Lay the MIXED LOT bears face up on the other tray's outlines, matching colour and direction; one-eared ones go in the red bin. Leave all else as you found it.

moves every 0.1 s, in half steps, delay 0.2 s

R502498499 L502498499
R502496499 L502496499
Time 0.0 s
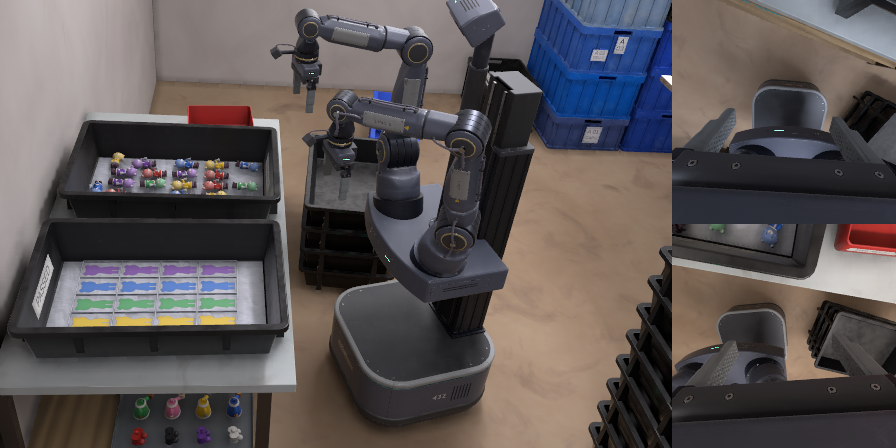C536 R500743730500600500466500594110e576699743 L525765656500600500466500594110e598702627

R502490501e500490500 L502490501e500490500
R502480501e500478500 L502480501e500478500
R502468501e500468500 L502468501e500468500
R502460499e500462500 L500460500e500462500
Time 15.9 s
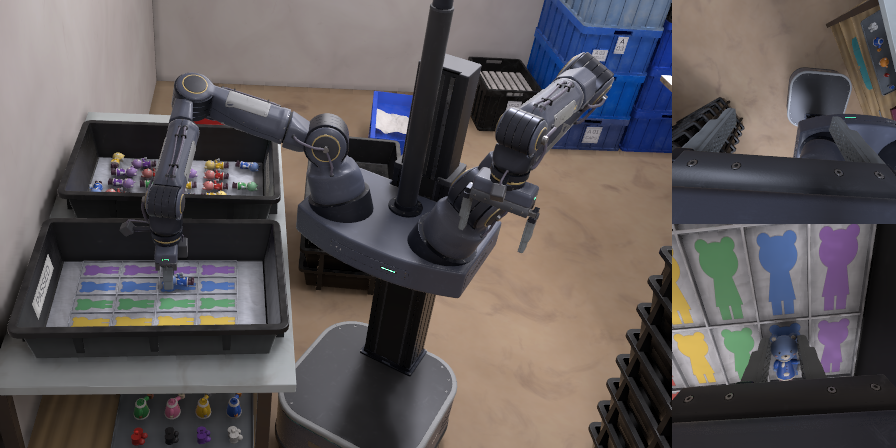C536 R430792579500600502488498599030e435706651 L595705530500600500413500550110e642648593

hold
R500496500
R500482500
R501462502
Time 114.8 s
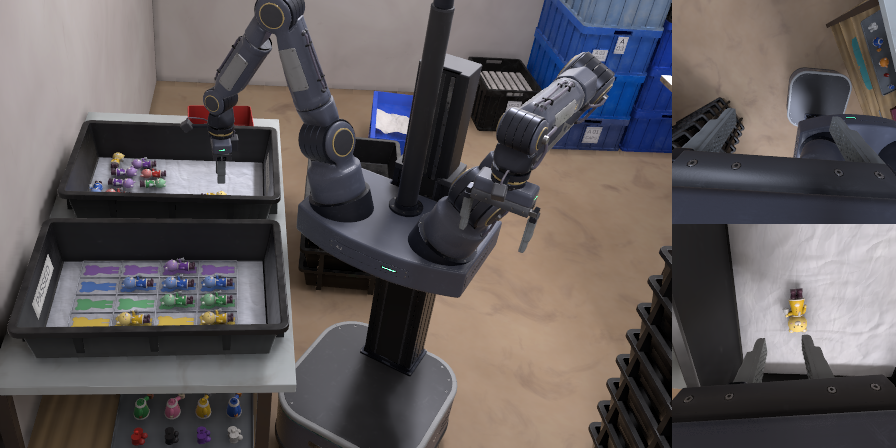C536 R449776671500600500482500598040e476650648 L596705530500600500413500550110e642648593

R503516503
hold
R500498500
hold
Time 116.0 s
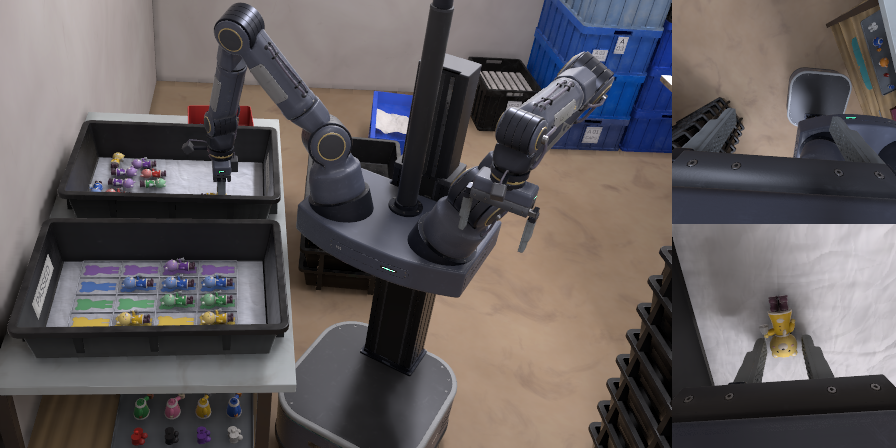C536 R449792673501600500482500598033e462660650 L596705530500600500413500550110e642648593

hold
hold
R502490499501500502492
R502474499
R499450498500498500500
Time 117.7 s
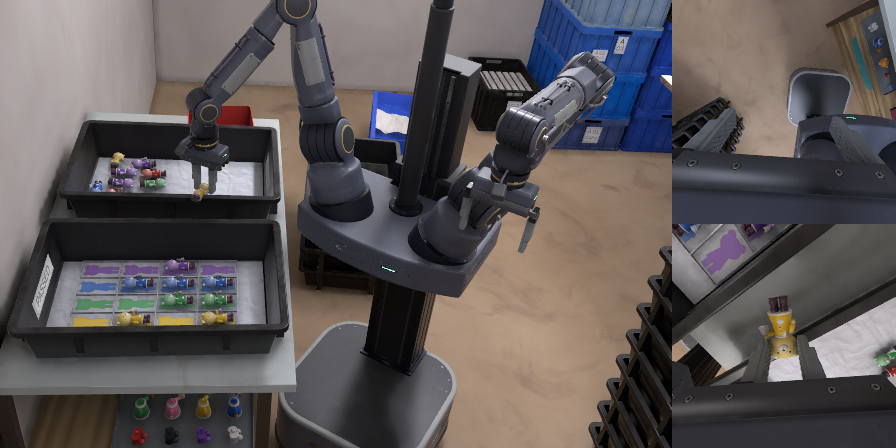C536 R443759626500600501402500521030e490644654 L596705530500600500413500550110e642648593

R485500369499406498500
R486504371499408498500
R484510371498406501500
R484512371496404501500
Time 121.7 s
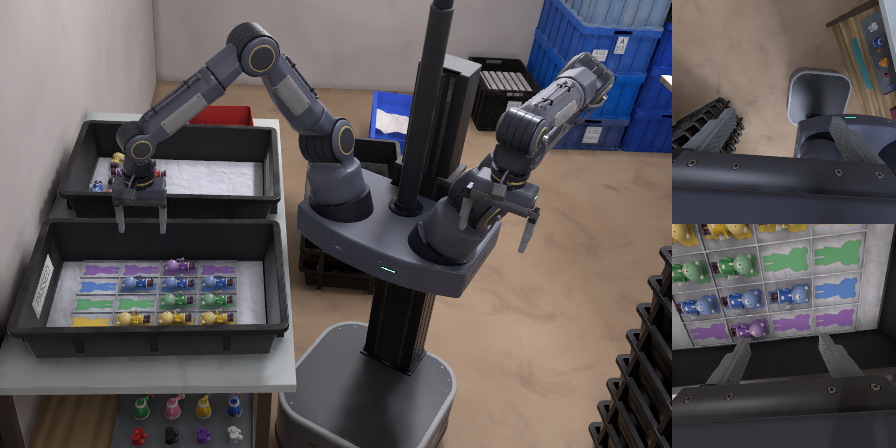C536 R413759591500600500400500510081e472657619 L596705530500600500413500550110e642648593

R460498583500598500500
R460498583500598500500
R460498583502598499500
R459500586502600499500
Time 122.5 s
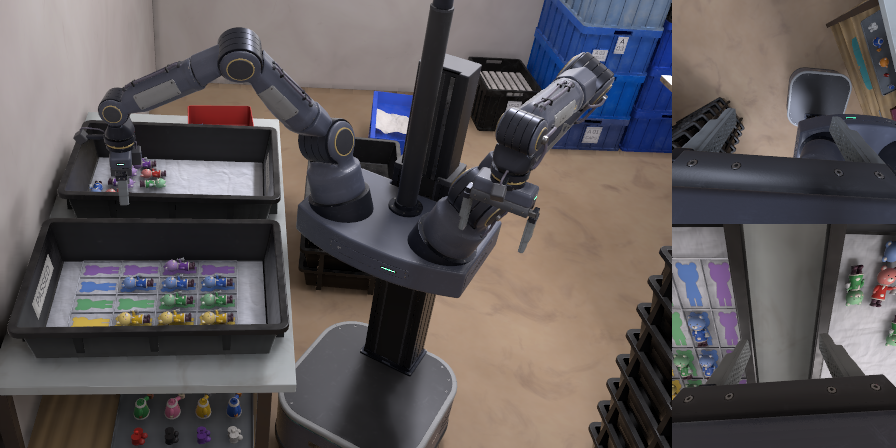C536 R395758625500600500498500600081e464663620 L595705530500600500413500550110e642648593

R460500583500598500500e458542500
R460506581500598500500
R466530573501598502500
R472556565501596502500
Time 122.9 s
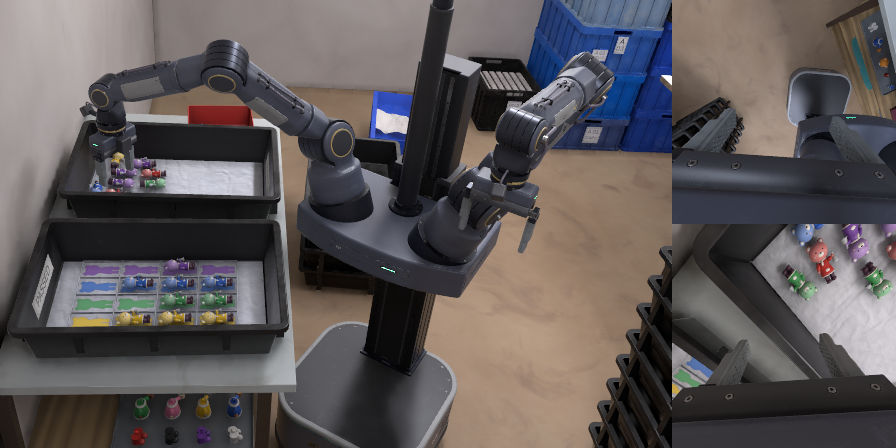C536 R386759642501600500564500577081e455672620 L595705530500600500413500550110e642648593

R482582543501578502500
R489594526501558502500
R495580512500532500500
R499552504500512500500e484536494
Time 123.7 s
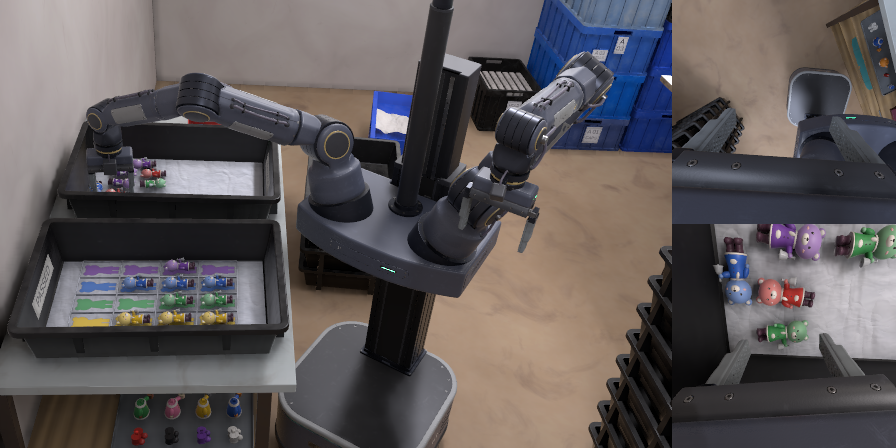C536 R381782653500600500597500523081e444690621 L595705530500600500413500550110e642648593

hold
hold
R502498499
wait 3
R502520501
R501542504498498501500
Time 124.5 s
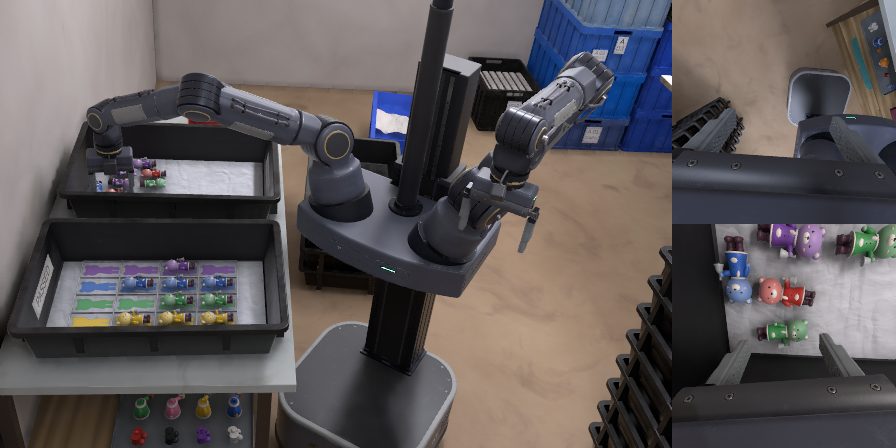C536 R381782652500600500597500524081e444690621 L595705530500600500413500550110e642648593

R501550504
R501538502501500502484
R502522499501500502500
hold
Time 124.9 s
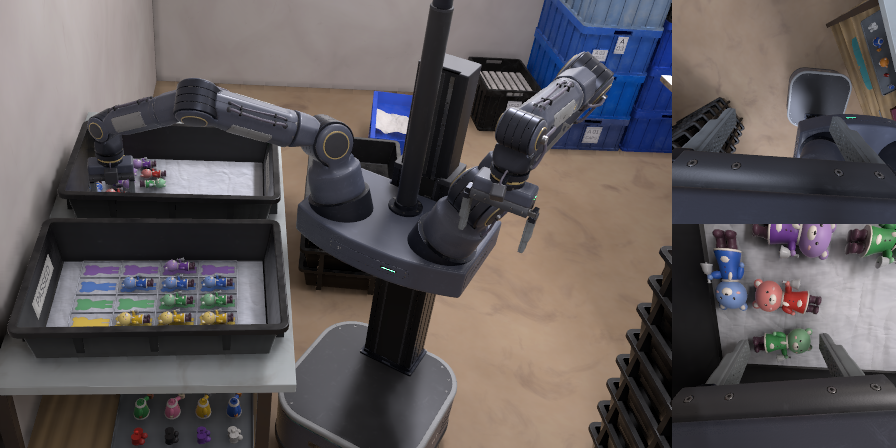C536 R381791653500600500597500524081e442694621 L595705530500600500413500550110e642648593

hold
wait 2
R501494502500500500492
R502480501
R502458501
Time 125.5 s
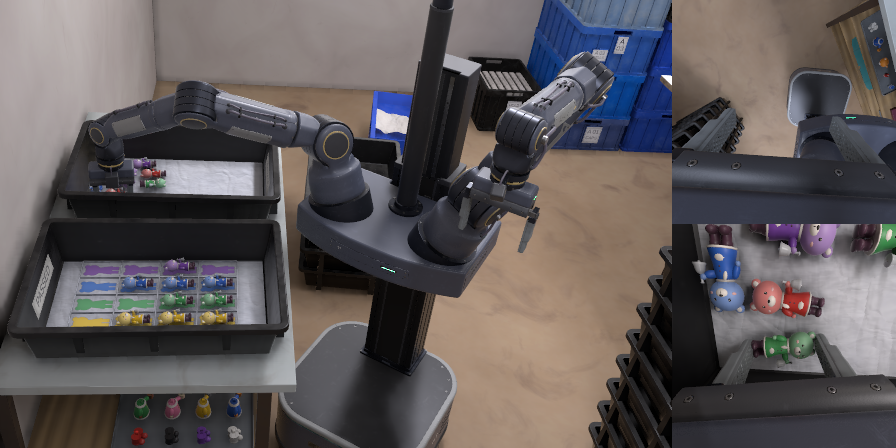C536 R381792653500600500597500524070e441695621 L595705530500600500413500550110e642648593

R504426499500494500500
R503400497500482500500e526448496
R508380485500456500500
R512380471500432500500
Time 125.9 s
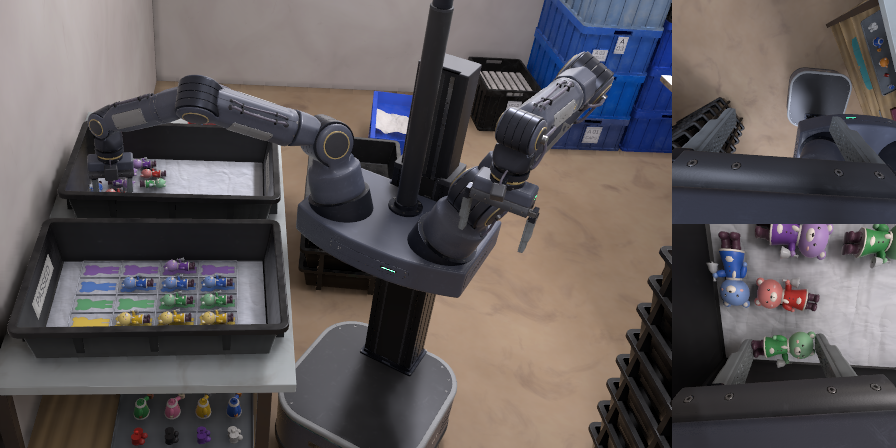C536 R381781653500600500596500527070e445687621 L595705530500600500413500550110e642648593

R522406449500420500500
R530444426499416498500
R537476403501410498500
R542492391502406499500
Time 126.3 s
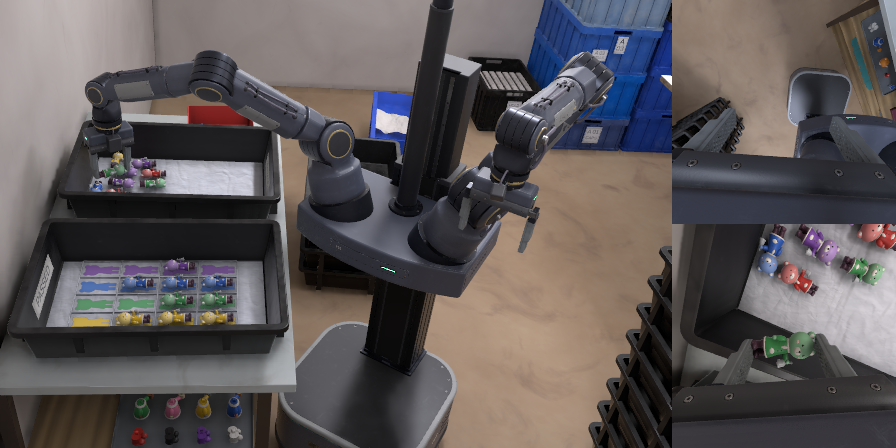C536 R384760644499600500572501570070e455672620 L595705530500600500413500550110e642648593

R544498382500402500500e544468472
R546498382498400501500e541474475
R544498384500402500500
R544500384500402500500
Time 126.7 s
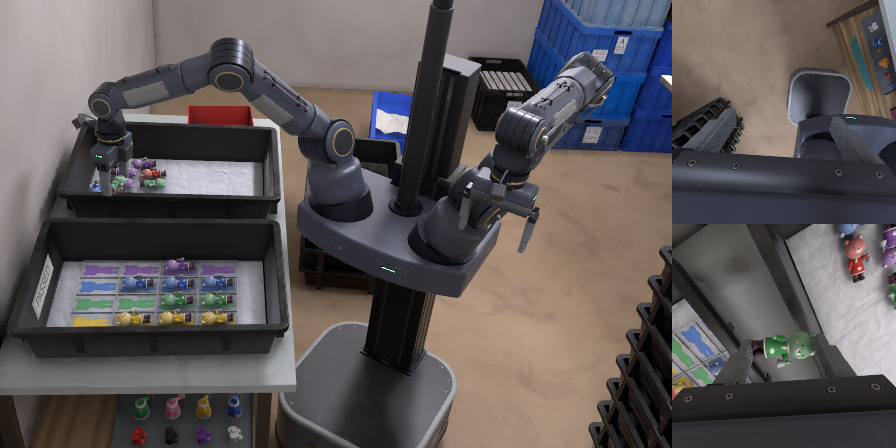C536 R392758621500600500510500599070e464665615 L595705530500600500413500550110e642648593

R544504382499400498500
R543508387499402498500
R542514385498402501500
R541524387498402501500
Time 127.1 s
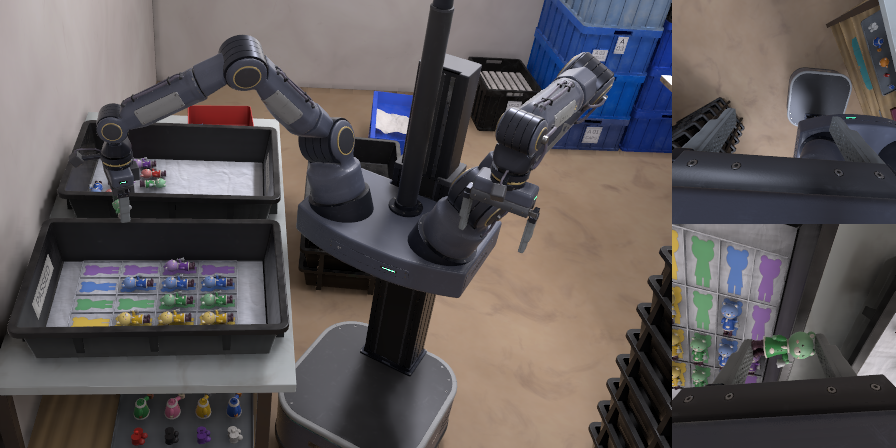C536 R402759596500600500441500581070e469663611 L596705530500600500413500550110e642648593

R542540391500402500500e500526458
R539556400500406500500e494536454
R531576417498424501500
R521584446498450501500
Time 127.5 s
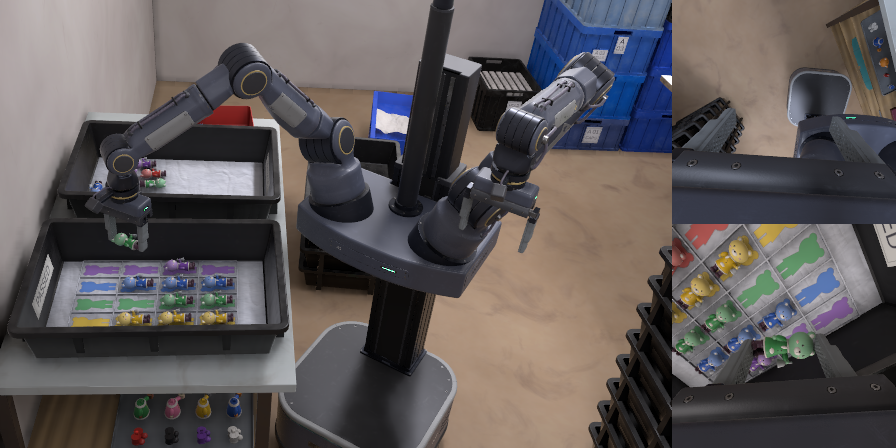C536 R410766572500600500402500522070e469668603 L596705530500600500413500550110e642648593

R512572471498474501500
R505548490500490500500
R502524499
hold
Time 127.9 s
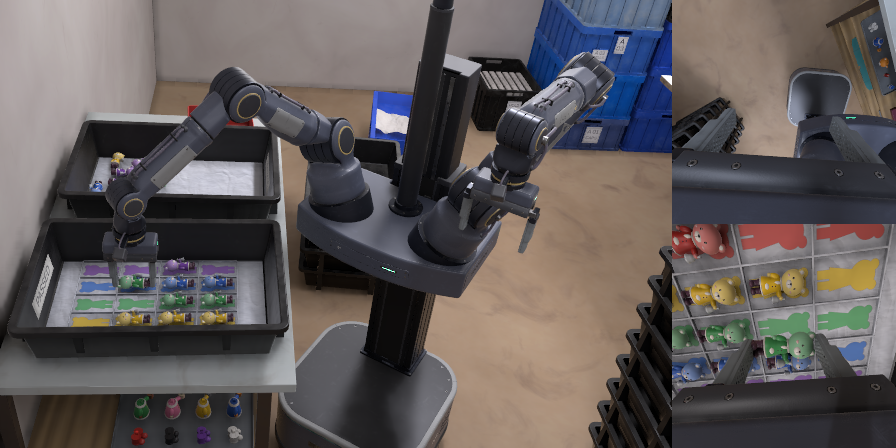C536 R414782562500600500401500489070e466677597 L596705530500600500413500550110e642648593

R501498502
hold
R501502502
R501520502
R501540502
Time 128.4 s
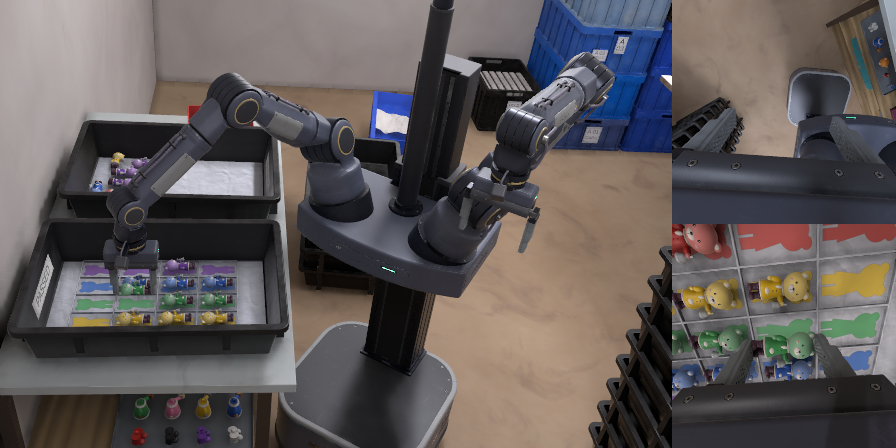C536 R414784562500600500401500489070e465678597 L596705530500600500413500550110e642648593

R501540504
R501526502498498501511
R501512502
hold
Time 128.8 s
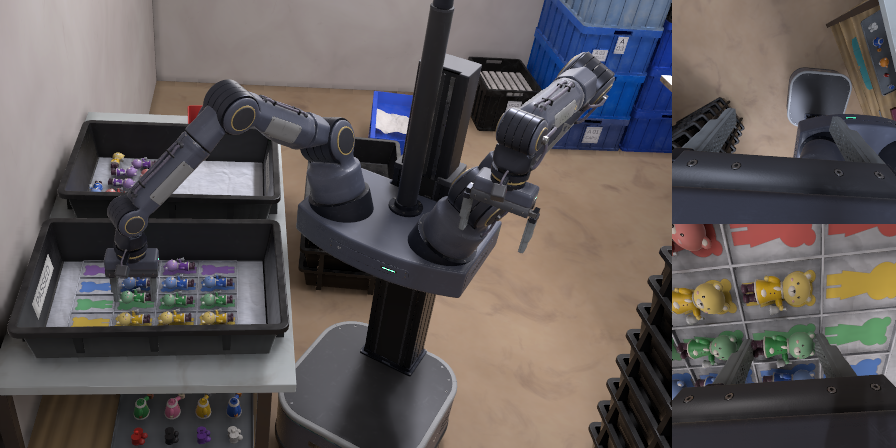C536 R414791562500600500401500489070e463682595 L596705530500600500413500550110e642648593

hold
R502494501
R502480501
R501460502500500500460
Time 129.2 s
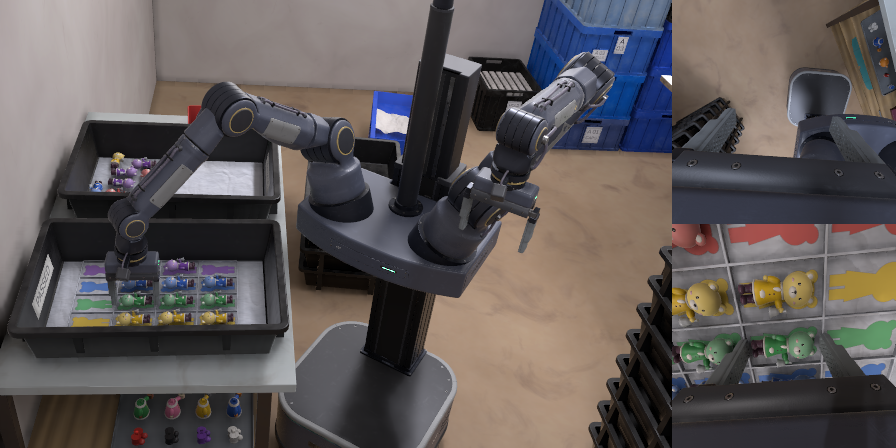C536 R414792562500600500401500488081e463682596 L596705530500600500413500550110e642648593

R499432511500504500460
R500410527500508500460
R497406559501518498500e524438545
R495416594501530498467e521440554
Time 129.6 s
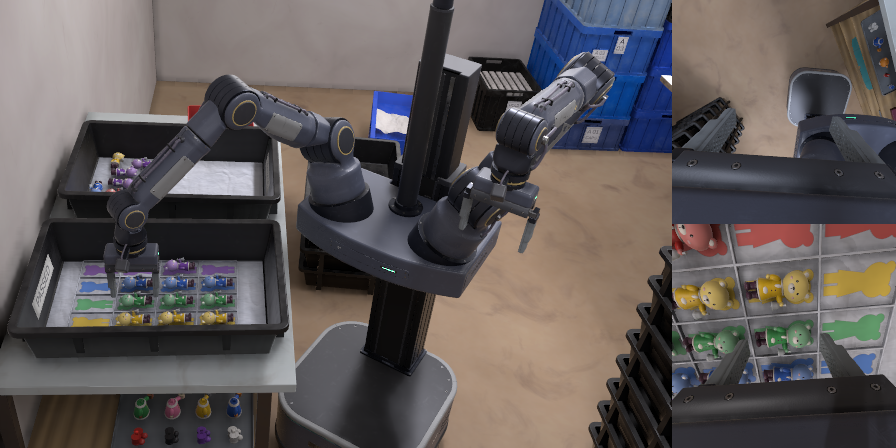C536 R414782563500600500400500490080e466674600 L596705530500600500413500550110e642648593

R493436615501540496500e517446562
R493454628503548495500
R491470635503550495500
R491478636503550495500
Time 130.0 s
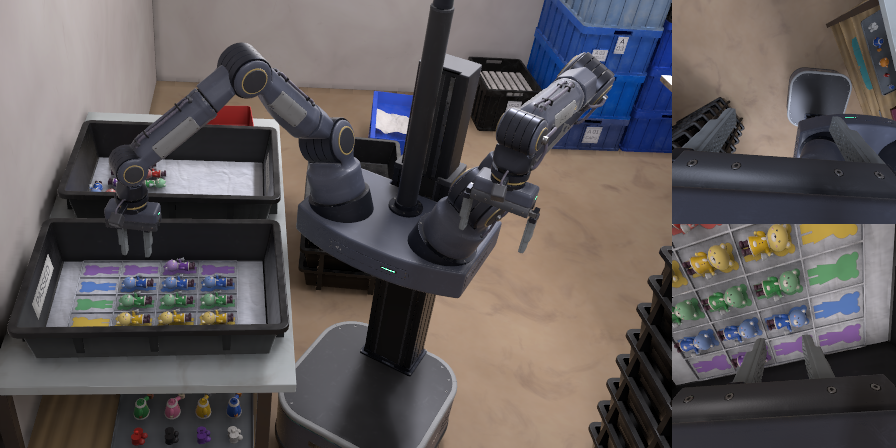C536 R413766583502600500401502514040e470662613 L596705530500600500413500550110e642648593

R492484638505550494500
R492490638505550494500
R491496636505550496500
R493500634505548496500
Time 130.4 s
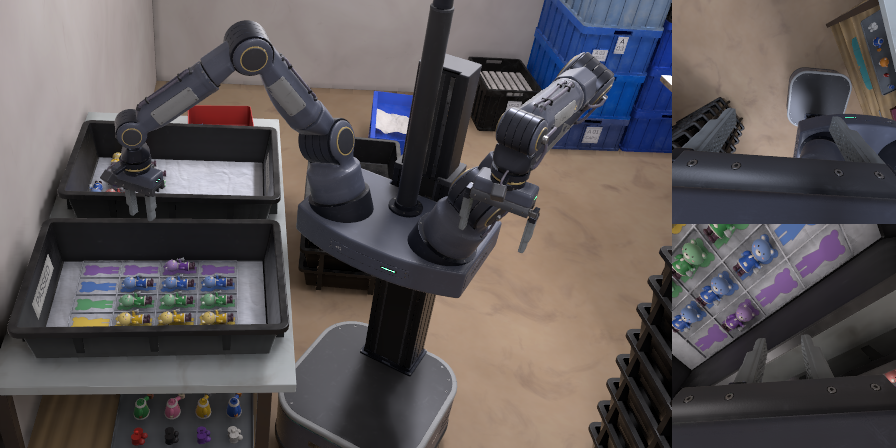C536 R411762612506600501413505549040e469657625 L596705530500600500413500550110e642648593

R492504638505550496500e479508527
R491506636505550496500e473514523
R493512634507548496500e465522523
R493518634507548496500e458532525
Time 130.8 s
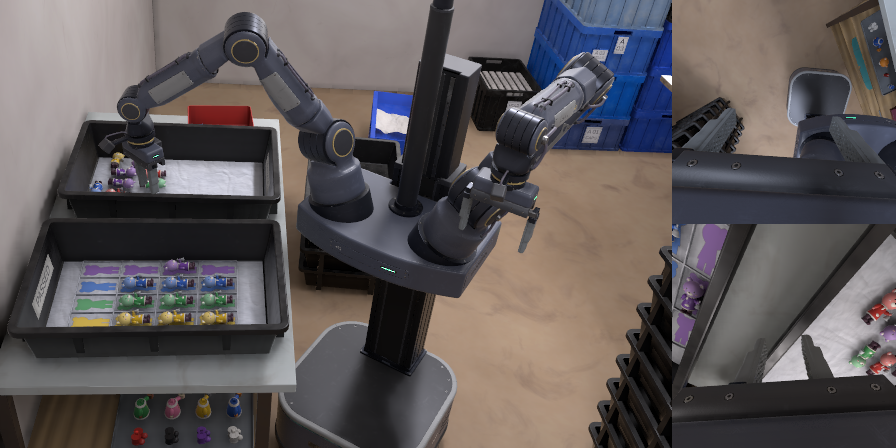C536 R409762641509600501436505577040e465659631 L595705530500600500413500550110e642648593

R492530632508548498500e449544526
R492542626508544498500e444554529
R495558606506534498500e442560530
R497568580502522499500e448560528
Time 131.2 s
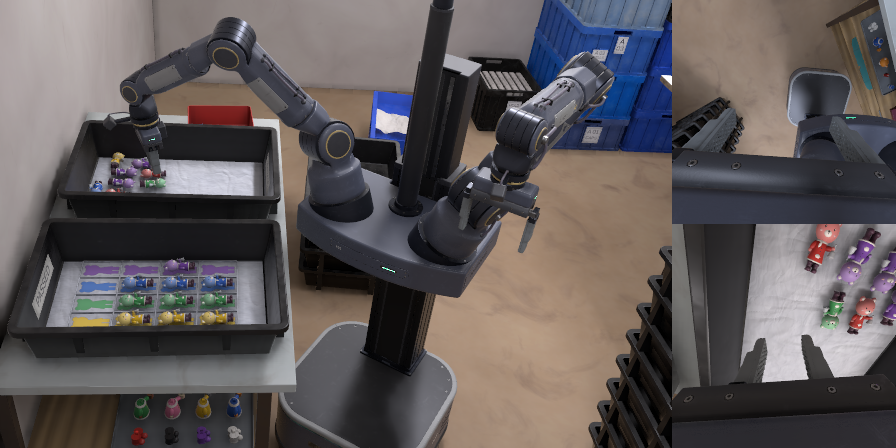C536 R407767668512599502467502594040e455667637 L596705530500600500413500550110e642648593

R498562549502510501500
R500544521
R501520504500500500500
hold
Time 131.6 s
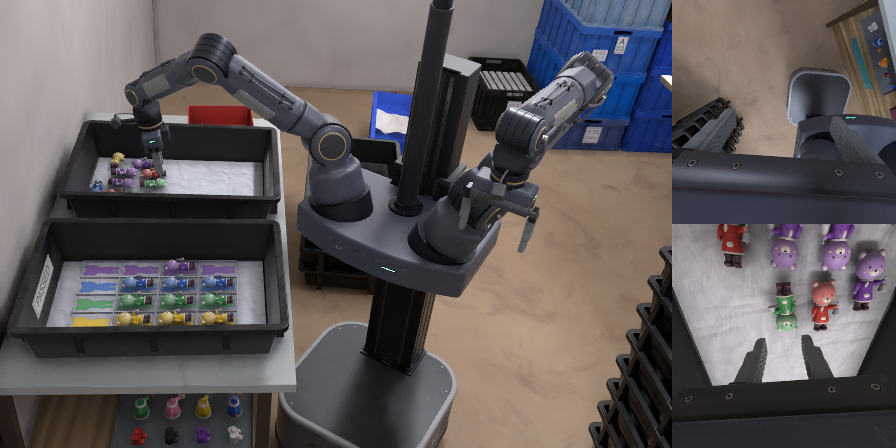C536 R405781683514599502481500598040e447677641 L595705530500600500413500550110e642648593

R502498499
hold
R502502499
R502522499501500502500
R502542499
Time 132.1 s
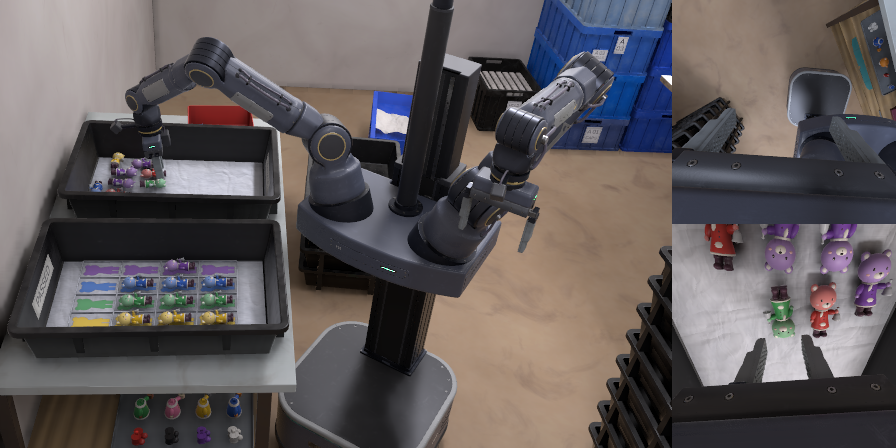C536 R405782683514599502481500598040e446678642 L595705530500600500413500550110e642648593

R500546500
R500538500500500500485
R502522501
hold
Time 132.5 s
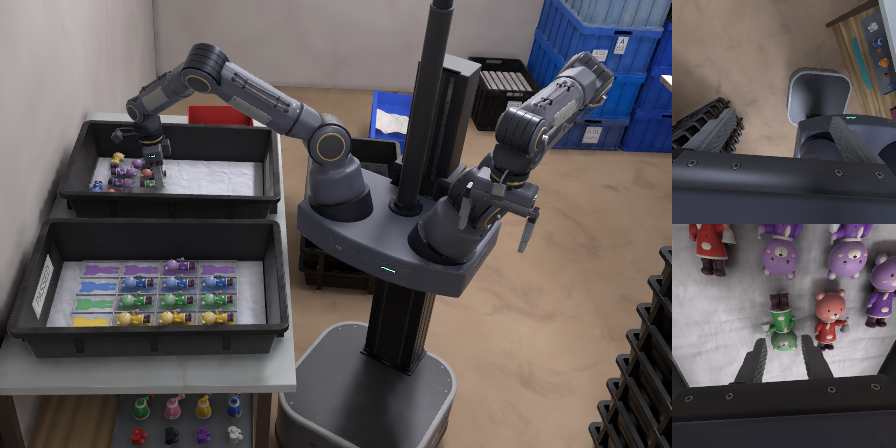C536 R405791683514599503481500598040e443683642 L595705530500600500413500550110e642648593

hold
hold
hold
R500494500
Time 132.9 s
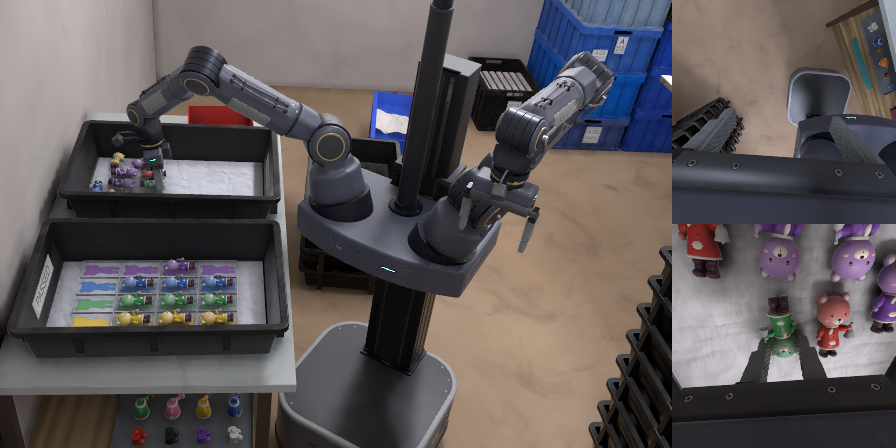C536 R405792683513599503481500598030e443684642 L595705530500600500413500550110e642648593

R500482500500500500492
R502464499
R502436493500496500500
R500414479498490501500
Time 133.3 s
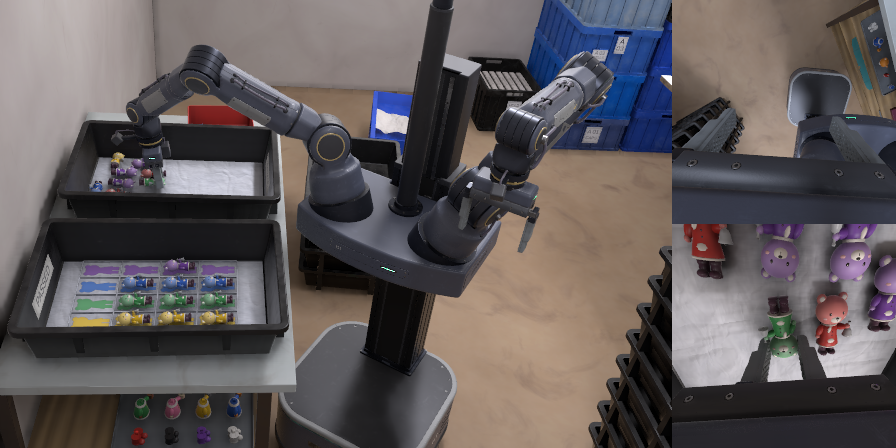C536 R405789683513599503481500598030e444682642 L595705530500600500413500550110e642648593

R495410449496470501500
R488414420493448504500
R485430394491426505500e550444472
R484452386491416505500
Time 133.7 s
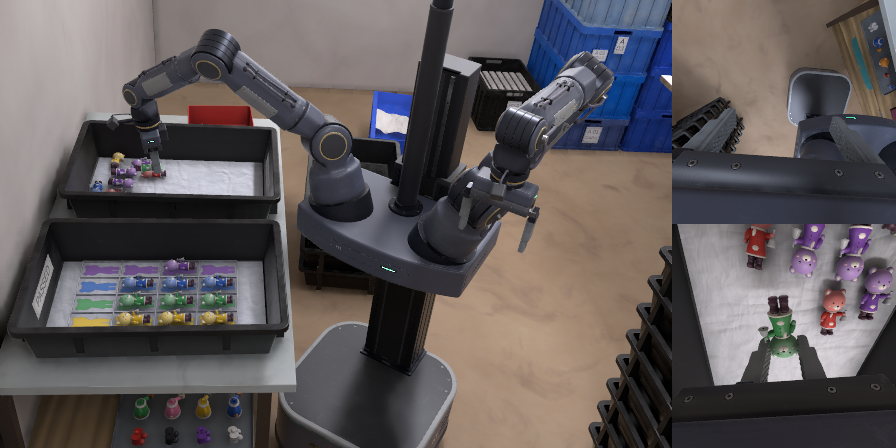C536 R404771673511599503460502592030e453669639 L595705530500600500413500550110e642648593

R481466376491408505500
R481474374492406507500
R480482372492406509500
R481488374494408508500
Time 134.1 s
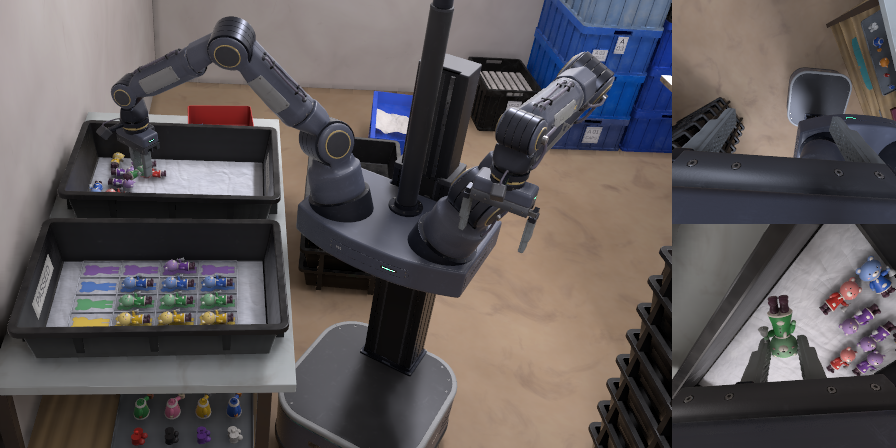C536 R400763647506600502413504549030e461662635 L595705530500600500413500550110e642648593

R483494376496408507500
R482496372498406507500
R480500372498406507500e492518461
R480502372500406508500
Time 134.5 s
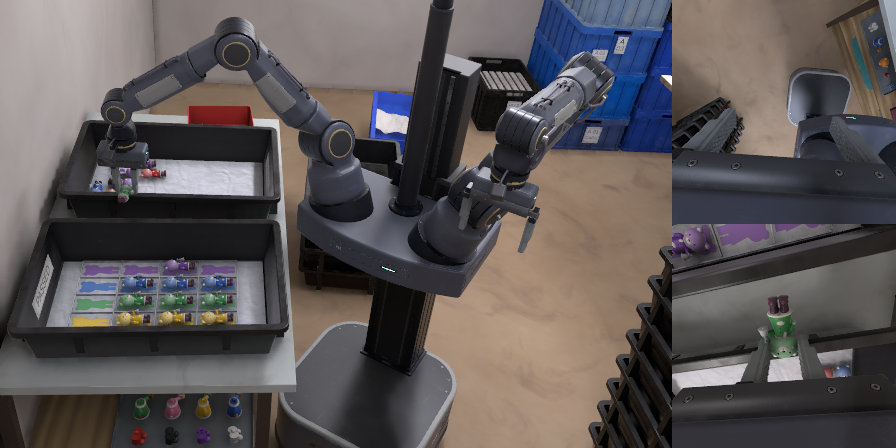C536 R396762621500600501401500483030e462662630 L595705530500600500413500550110e642648593

R482506378501410510500
R481510374503408510500
R481516376505408509500
R481524374505408509500
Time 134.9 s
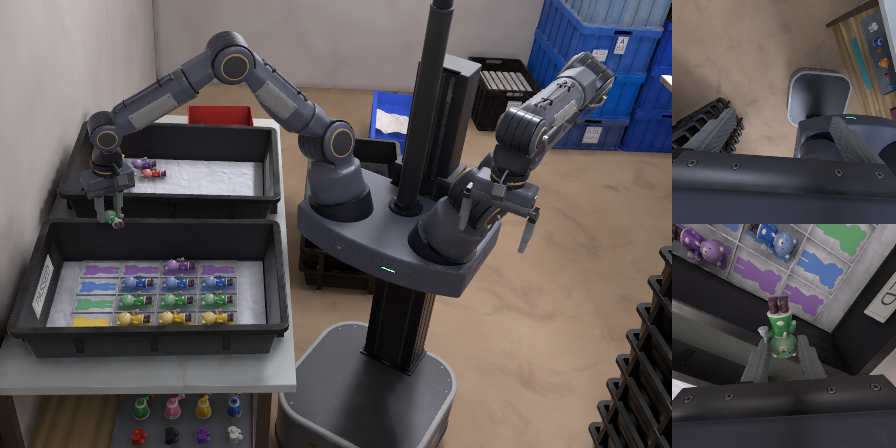C536 R391763594493600500434496425030e459668621 L596705530500600500413500550110e642648593

R482534378505410509500
R482548386507418508500
R487560410506440506500
R491570436504462505500
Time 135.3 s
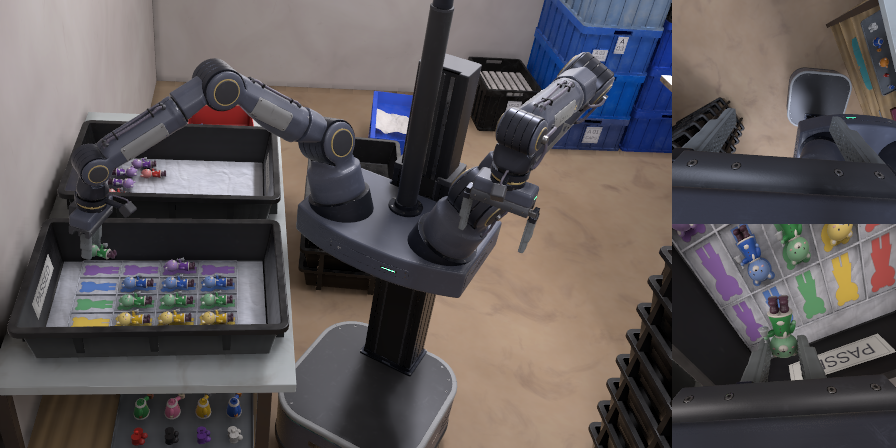C536 R387770568488599499493498400030e454681609 L596705530500600500413500550110e642648593

R495558468501482502500
R498544488
R499522498
hold
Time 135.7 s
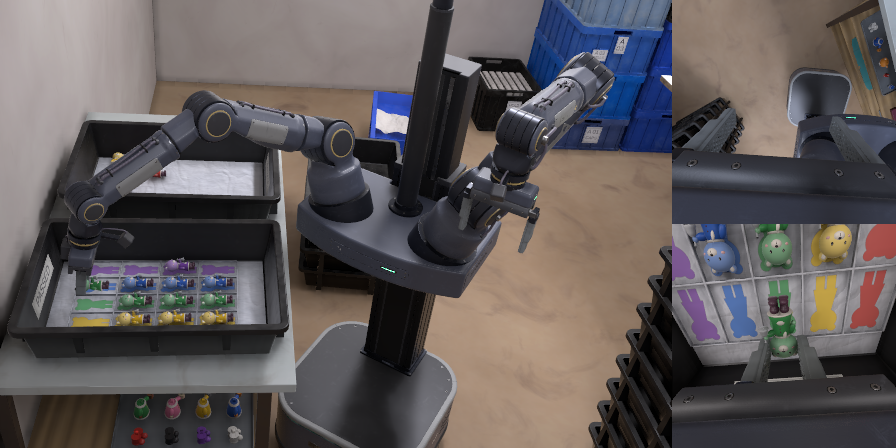C536 R386783559486599499512500401030e451693603 L595705530500600500413500550110e642648593

hold
hold
hold
R502520501
R502540501
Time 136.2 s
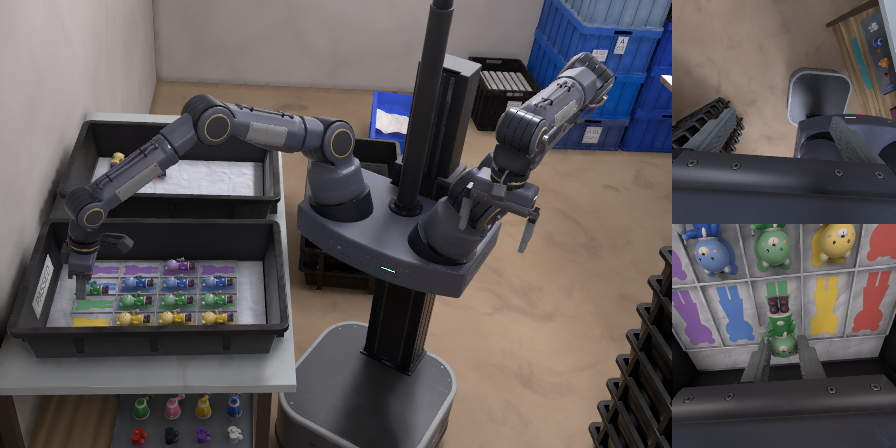C536 R386784558486599499511500401030e451693603 L596705530500600500413500550110e642648593

R501542502
R501528502499500502510
R502512501
hold
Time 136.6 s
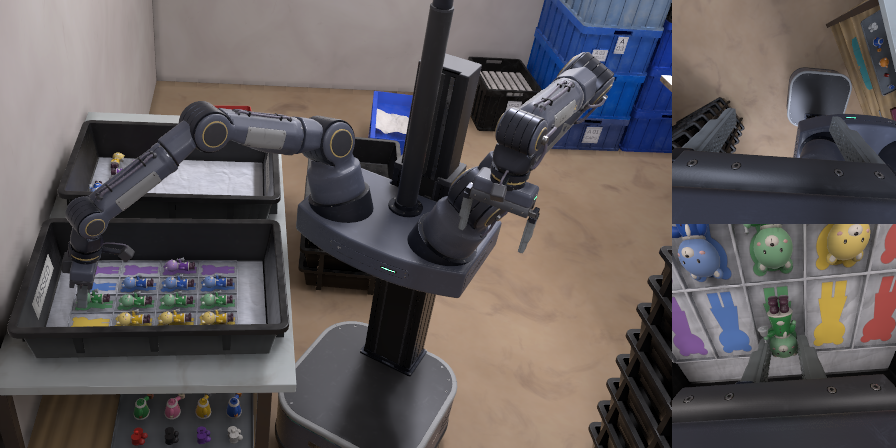C536 R386792558486599498511500401030e449698602 L595705530500600500413500550110e642648593

R500498500
hold
hold
R502496501
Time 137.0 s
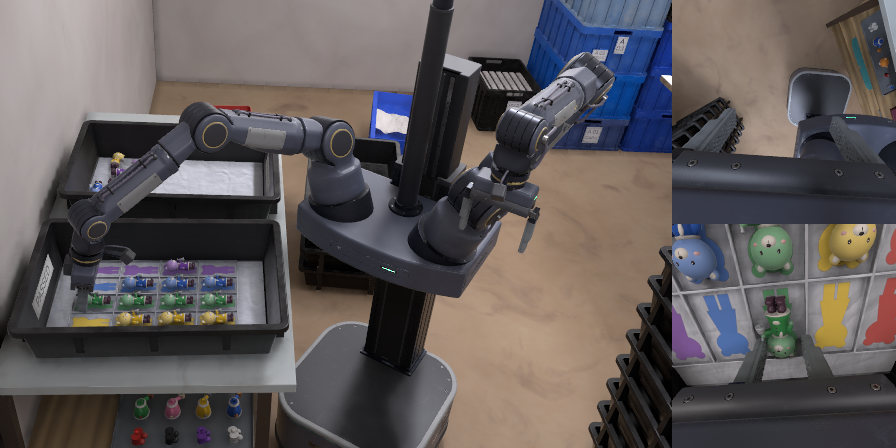C536 R386792558485599498511500401040e449698602 L596705530500600500413500550110e642648593

R502482501
R501462502
R501432510499504498500e512462507
R503410522498514499489
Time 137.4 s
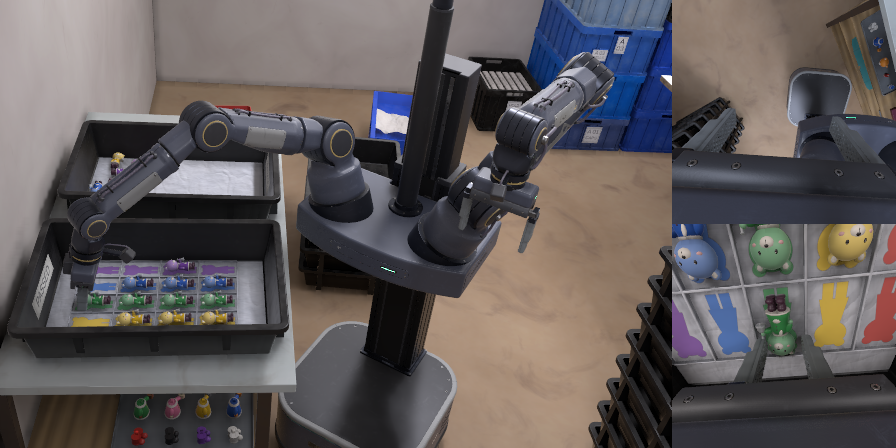C536 R386789558485599498511500401040e450696602 L595705530500600500413500550110e642648593

R504404549491542498500
R504414574486568496500
R503436593483584493500
R503454599483590491500
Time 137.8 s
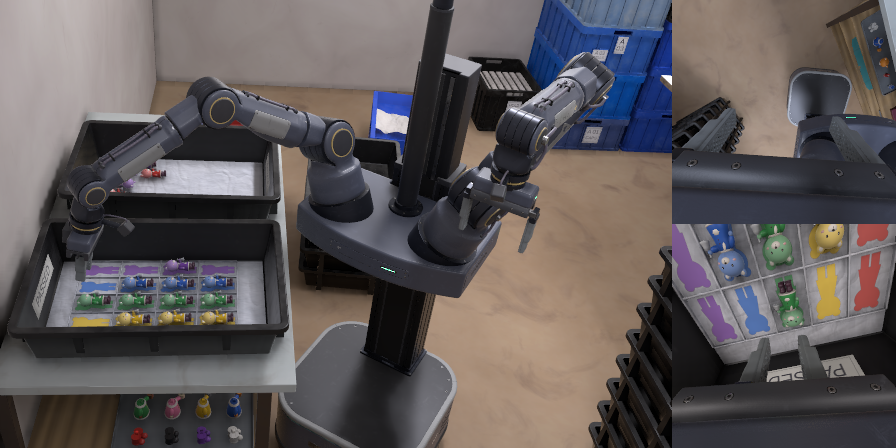C536 R386771568486599496483494402029e454680609 L596705530500600500413500550110e642648593

R504470601482592489500
R502476604484594488500
R504484603486592488500
R505488605486594488500e511474536
